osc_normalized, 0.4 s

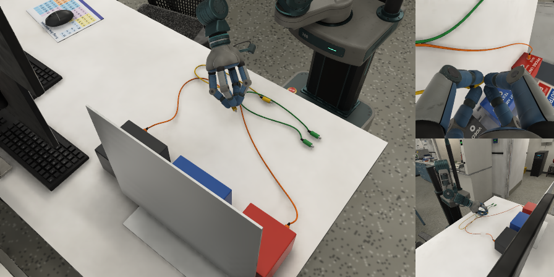R 606 28 90, 38 65 -66, 74 21 63, 8, tips 0 -17 157, 12 0 155, 0 11 155, -19 0 157. Camera 1213 536 994, -41 -42 -81, -68 73 -4

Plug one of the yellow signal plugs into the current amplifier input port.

[0.315, -0.093, 0.130, -0.085, -0.134, -0.418, 1.00, 0.000, 0.016, -0.008, -0.027, 0.000, -0.018, 0.000, -0.029, -0.014, 0.029, 0.000, -0.017]
